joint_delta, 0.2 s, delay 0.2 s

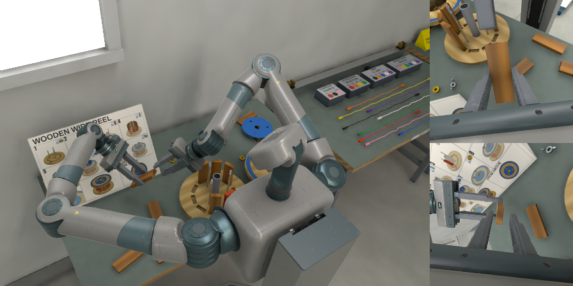R joints 115 7 -104 130 -124 62 6, 478 157 1072, 49 47 -73, -54 -50 -68, 34. L joints 81 48 -79 90 129 -96 -90, 526 216 1005, -50 -51 -70, -71 70 0, 41. Torso joints 698. Base. Camera -363 559 2115, 57 -43 -69, -54 -84 8

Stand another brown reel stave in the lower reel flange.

R482489493503454510510500 L501499499499500500500488 B500500500
